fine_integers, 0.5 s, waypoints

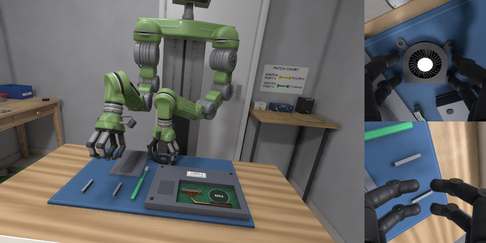R 562 -261 111, 43 -5 -90, 83 -38 41, 12, tips 19 -14 130, 18 14 130, -18 14 130, -18 -14 130. L 382 -86 26, 0 0 -100, 50 86 0, 71, tips 18 44 147, 18 -43 147, -18 -43 146, -18 43 147. Base. Camera 1090 -68 426, -95 7 -31, 5 100 7
56160,-26119,11090,23458,15515,4821,1218,1851,-1427,13031,1842,1391,13035,-1842,1382,13019,-1842,-1420,13031,38196,-8619,2632,-8196,-30302,-28,7119,1847,4382,14690,1842,-4336,14654,-1842,-4338,14646,-1842,4337,14678,0,0,0

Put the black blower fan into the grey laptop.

56177,-26127,11073,23462,15518,4817,1255,1850,-1381,13018,1842,1413,13049,-1842,1392,13012,-1842,-1351,13040,38182,-8611,2575,-8195,-30334,-16,6017,1847,3787,14691,1842,-3718,14654,-1842,-3720,14647,-1842,3734,14678,1,1,0
